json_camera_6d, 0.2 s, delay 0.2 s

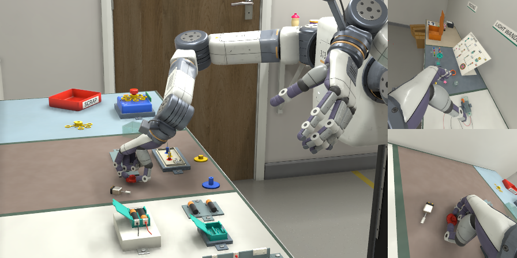R -157 134 1647, -8 98 20, -86 -17 48, 14, tips 17 26 107, 17 66 108, 6 44 69, -10 40 61, -21 39 55. L 153 -18 1018, -78 62 12, -27 -50 82, 96, tips 15 12 123, 21 -106 124, 4 -106 125, -13 -107 122, -28 -104 102. Base. Camera 652, 1 -95 -31
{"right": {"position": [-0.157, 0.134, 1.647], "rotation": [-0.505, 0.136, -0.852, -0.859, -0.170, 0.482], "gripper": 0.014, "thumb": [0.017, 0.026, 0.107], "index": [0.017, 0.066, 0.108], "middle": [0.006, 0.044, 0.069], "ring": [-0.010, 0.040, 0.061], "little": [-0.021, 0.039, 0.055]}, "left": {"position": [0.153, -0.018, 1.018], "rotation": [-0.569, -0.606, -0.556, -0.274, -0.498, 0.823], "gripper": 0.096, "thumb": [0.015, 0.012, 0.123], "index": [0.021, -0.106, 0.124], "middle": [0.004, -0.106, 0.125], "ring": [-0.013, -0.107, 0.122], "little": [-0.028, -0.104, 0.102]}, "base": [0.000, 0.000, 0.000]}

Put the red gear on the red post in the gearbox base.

{"right": {"position": [-0.148, 0.106, 1.653], "rotation": [-0.692, 0.088, -0.716, -0.714, -0.228, 0.662], "gripper": 0.000, "thumb": [0.017, 0.031, 0.104], "index": [0.019, 0.059, 0.105], "middle": [0.006, 0.044, 0.065], "ring": [-0.010, 0.041, 0.058], "little": [-0.021, 0.040, 0.052]}, "left": {"position": [0.153, -0.018, 1.018], "rotation": [-0.569, -0.606, -0.556, -0.274, -0.498, 0.823], "gripper": 0.096, "thumb": [0.015, 0.012, 0.123], "index": [0.021, -0.106, 0.124], "middle": [0.004, -0.106, 0.125], "ring": [-0.013, -0.107, 0.122], "little": [-0.028, -0.104, 0.102]}, "base": [0.000, 0.000, 0.000]}
